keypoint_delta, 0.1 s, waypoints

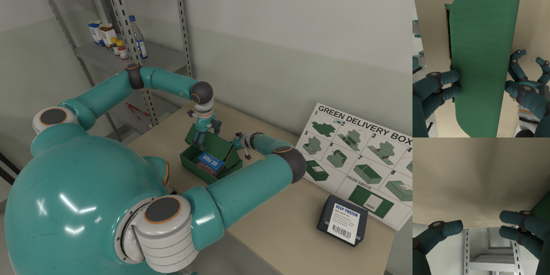R 56 761 740, -44 64 63, -82 0 -57, 46, tips 0 -32 129, 12 31 130, -12 31 131. L -33 613 607, 4 100 5, 65 -6 75, 60, tips 0 40 137, 12 -38 139, -12 -37 138. Base. Camera 1573, -5 70 72, 100 7 0

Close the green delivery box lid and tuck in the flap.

R500501500503500502496500496t500500500i500500500m500500500 L478528471520483523528505533t500499501i500500500m500500501 B500500500
